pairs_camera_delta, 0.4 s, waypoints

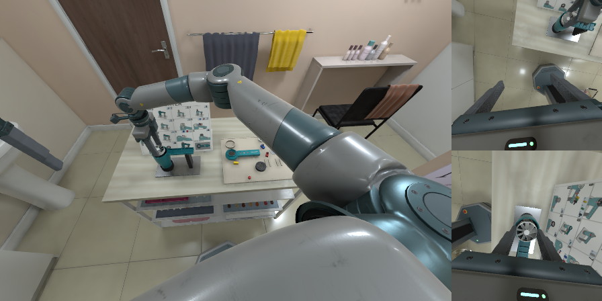R -327 -10 718, -1 62 79, -8 -79 61, 57. L -464 54 338, 0 62 79, 91 -32 25, 128. Base. Head -24 52. Camera 1576, 0 -62 -79

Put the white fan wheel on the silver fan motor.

R: position x=+1 y=+4 z=+6 grip=-10 | L: position x=+0 y=+0 z=+0 rotation rx=+0.0 ry=+0.0 rz=+0.0 | base forward=+0 left=+0 turn_left=+0.0
